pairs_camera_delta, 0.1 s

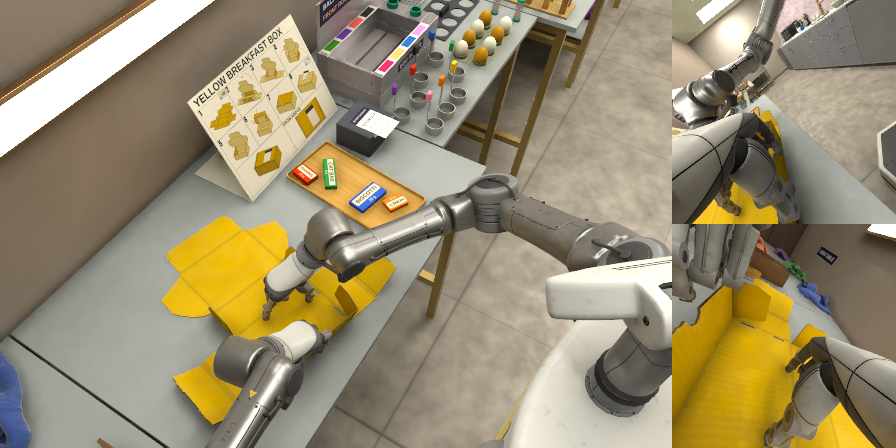R -105 185 1323, -1 62 79, -92 31 -25, 58, tips 10 1 134, 15 103 136, 7 47 78, -11 44 69. L -52 271 1183, 9 53 84, -66 66 -35, 27, tips 15 -21 122, 17 -81 124, 7 -47 80, -11 -43 72. Base. Camera 1969, 0 -62 -78

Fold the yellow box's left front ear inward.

R: position x=+2 y=+8 z=+10 rotation rx=+0.0 ry=+0.7 rz=-0.5 grip=+6 thumb thumb_x=-1 thumb_y=-4 thumb_z=-1 index index_x=+1 index_y=+3 index_z=+0 middle middle_x=+0 middle_y=+0 middle_z=+0 ring ring_x=+0 ring_y=+0 ring_z=+1 | L: position x=-10 y=+2 z=+19 rotation rx=-0.1 ry=+0.1 rz=-0.1 thumb thumb_x=+0 thumb_y=+0 thumb_z=+0 index index_x=+0 index_y=+0 index_z=+0 middle middle_x=+0 middle_y=+0 middle_z=+0 ring ring_x=-1 ring_y=+0 ring_z=+0 | base forward=+0 left=+0 turn_left=+0.0
